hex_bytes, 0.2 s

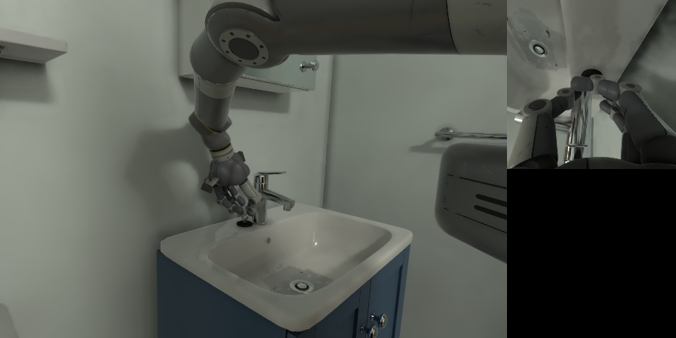R -24 237 834, 29 88 37, -79 0 62, 34, tips 0 -30 176, 30 -20 148, 0 28 178, -30 28 178. Camera 1132, 1 15 99, 100 -4 0

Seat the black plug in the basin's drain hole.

8237FF8A0800800800C618008008008007F67D4800800800800800800
